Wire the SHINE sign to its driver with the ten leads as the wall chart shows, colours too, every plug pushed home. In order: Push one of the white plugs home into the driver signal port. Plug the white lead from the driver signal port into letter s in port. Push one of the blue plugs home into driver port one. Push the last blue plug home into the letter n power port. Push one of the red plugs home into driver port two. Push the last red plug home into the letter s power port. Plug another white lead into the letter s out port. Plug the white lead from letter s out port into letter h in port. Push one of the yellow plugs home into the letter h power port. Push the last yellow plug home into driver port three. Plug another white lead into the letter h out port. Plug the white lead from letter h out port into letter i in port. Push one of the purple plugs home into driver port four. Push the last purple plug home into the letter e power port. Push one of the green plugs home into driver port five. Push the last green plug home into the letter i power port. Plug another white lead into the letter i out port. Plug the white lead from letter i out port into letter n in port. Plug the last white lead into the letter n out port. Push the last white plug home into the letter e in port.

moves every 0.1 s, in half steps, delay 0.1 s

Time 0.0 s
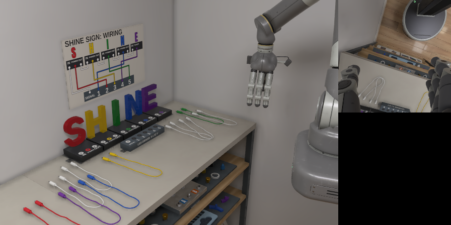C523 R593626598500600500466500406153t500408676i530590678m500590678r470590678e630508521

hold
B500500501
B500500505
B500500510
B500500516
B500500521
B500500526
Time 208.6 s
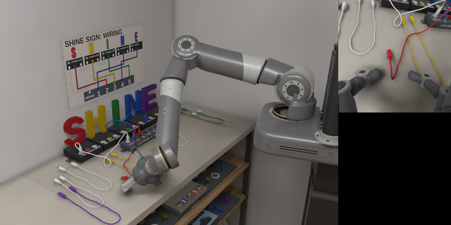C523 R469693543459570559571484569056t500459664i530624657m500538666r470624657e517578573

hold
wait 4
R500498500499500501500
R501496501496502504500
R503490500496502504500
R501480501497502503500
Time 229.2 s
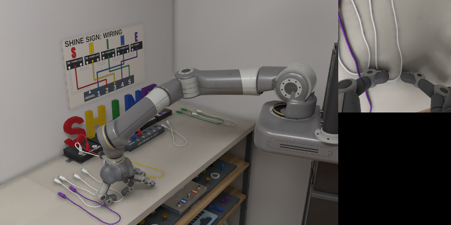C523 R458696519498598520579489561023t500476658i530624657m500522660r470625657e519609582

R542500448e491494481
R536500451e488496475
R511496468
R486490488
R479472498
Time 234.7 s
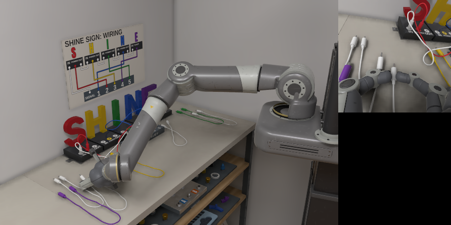C523 R428695551452557567572483567006t500483658i530624657m500512661r470625657e513600569

Rt500505497i500499501m500491495r500499501
Rt500515491i500496504m500476484r500494505
Rt500523484i500493505m500465471r500493506
Rt500525482i500492506m500463468r500492506
Ri500492506m500462467r500492506
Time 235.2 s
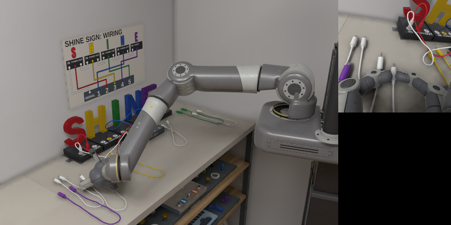C523 R428695551452557567572483567005t500483659i530618662m500511661r470618662e513601569

Rt500526481i500492505r500492506
Ri500492505r500492505
Ri500492505r500492505
Ri500508495r500509494
Ri500513491r500518485
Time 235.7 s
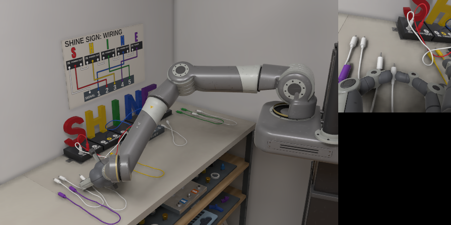C523 R428694551452556567572482567005t500483659i530609668m500511661r470613666e513601568

Ri500514490r500519483
Ri500511492
Rr500504496
Rr500500499
Rr500499500
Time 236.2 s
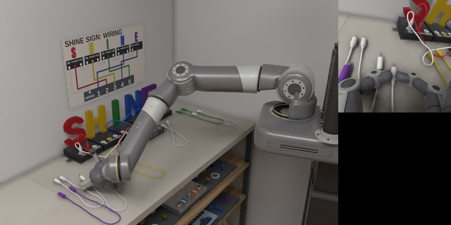C523 R428694551452556567572482567005t500483659i530626656m500511661r470626656e513601569

hold
hold
hold
hold
R501476501
R501442504501504499500
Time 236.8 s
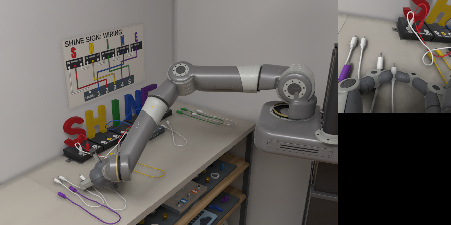C523 R428693551452557567572482567005t500484659i530625656m500511661r470621660e513599569

R497408511507522499500e495456480
R495394521513542496500e490468450
R499408525513552496500
R509426530511558498500
R517436533511560501500
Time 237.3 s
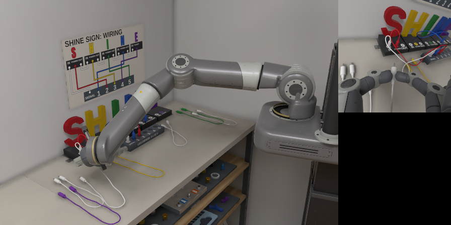C523 R429669558481551584591476535005t500484659i530625656m500511661r470621660e511591557

R535442538507562505500e491506443
R553448543504564510500e497494470
R566450551499568514500e503472489
R571448554493572522500e509446513
R564448555484574533500e515430546
